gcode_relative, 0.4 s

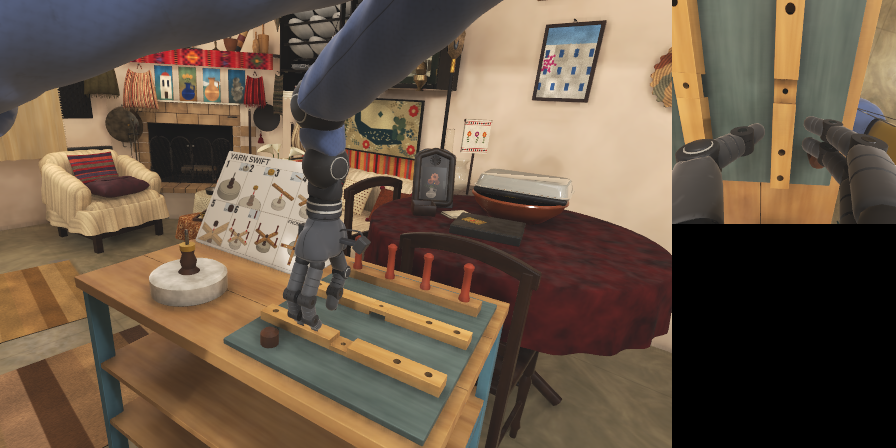R 635 -171 76, 1 0 -100, -98 -20 -1, 50, tips 0 -37 176, 15 35 178, -15 36 178. Base. Camera 188 -628 446, 69 66 -31, 70 -71 5

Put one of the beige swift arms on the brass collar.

G91 G1 X0.6 Y-2.5 Z-18.5 A0.0 B0.0 C0.0 S44.4
M100 (thumb) 0.0 3.1 0.0
M100 (index) 0.0 -2.4 0.1
M100 (middle) 0.0 -3.1 0.1
